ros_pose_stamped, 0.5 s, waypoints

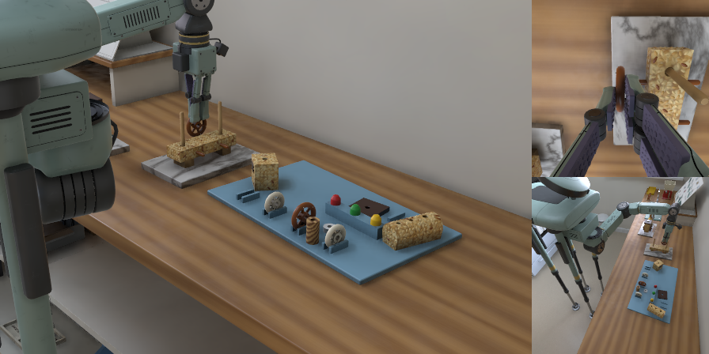R 665 336 97, -1 0 -100, 9 -100 0, 9. Base. Camera -169 -967 632, 56 72 -41, 79 -62 1
pose: {position: {x: 0.6653, y: 0.3364, z: 0.0967}, orientation: {x: -0.999, y: -0.045, z: 0.003, w: 0.001}}
gripper: {position: 0.0090}
base: {forward: 0.0000, left: 0.0000, turn_left: 0.000}

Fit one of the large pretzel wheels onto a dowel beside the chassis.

pose: {position: {x: 0.6665, y: 0.3293, z: 0.0748}, orientation: {x: -0.999, y: -0.044, z: 0.002, w: 0.001}}
gripper: {position: 0.0089}
